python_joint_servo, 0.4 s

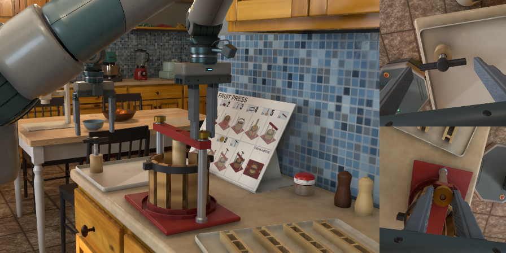R joints 128 21 -123 108 -60 65 160, 545 -81 236, 0 0 -100, -100 0 0, 33. L joints 106 79 -104 113 93 -90 -56, 484 497 151, 0 0 -100, 100 0 0, 108. Torso joints 779. Base. Camera -26 -955 443, 51 84 -18, 85 -52 1
right.servo_j([2.231, 0.369, -2.150, 1.892, -1.043, 1.138, 2.796])
right.gripper.move(0.033)
left.servo_j([1.852, 1.379, -1.817, 1.977, 1.624, -1.576, -0.983])
left.gripper.move(0.108)
torso.move(0.779)
base.move(0.000, 0.000, 0.000)

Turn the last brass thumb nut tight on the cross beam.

right.servo_j([2.193, 0.394, -2.095, 1.894, -1.079, 1.184, 2.509])
right.gripper.move(0.048)
